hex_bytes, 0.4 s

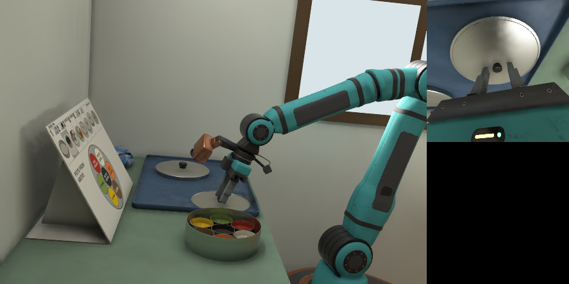R 73 487 1332, -36 93 -9, 21 -1 -98, 40. Camera 511, 2 24 97, 100 -10 0

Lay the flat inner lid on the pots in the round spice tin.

80A8038058137F07F8DE8
